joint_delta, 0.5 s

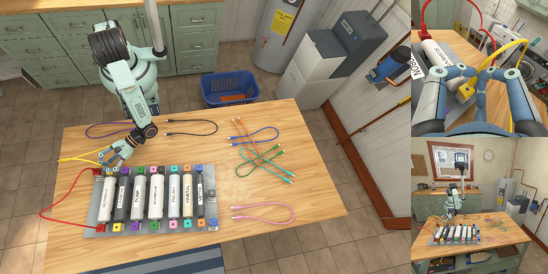R joints -14 49 109 76 -75 80, 565 -92 116, 52 -83 -20, -85 -51 -12, 3, tips 0 -15 134, 2 3 132, -6 8 131. Torso joints 304. Base. Camera 884 261 937, -42 12 -90, 18 98 4

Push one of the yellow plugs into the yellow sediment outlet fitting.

R499503498501499500497t500513491i490493490m510490492 B500500500
